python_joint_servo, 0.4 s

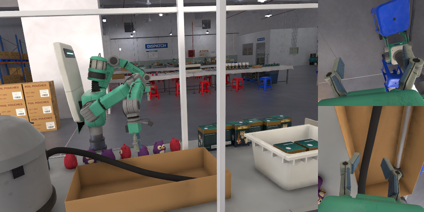R joints 120 3 -83 107 69 -65 -91, 296 -701 204, 6 -17 -98, -27 -95 15, 50. L joints 158 2 -2 104 -1 -54 -2, 481 315 254, 0 0 -100, 0 -100 0, 116. Torso joints 219. Base. Camera 247 -1736 646, 16 96 -22, 98 -18 -6
right.servo_j([2.102, 0.056, -1.441, 1.870, 1.202, -1.133, -1.589])
right.gripper.move(0.050)
left.servo_j([2.752, 0.041, -0.041, 1.807, -0.026, -0.942, -0.039])
left.gripper.move(0.116)
torso.move(0.219)
base.move(0.000, 0.000, 0.000)

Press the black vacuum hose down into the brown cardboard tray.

right.servo_j([2.105, 0.052, -1.443, 1.882, 1.184, -1.143, -1.584])
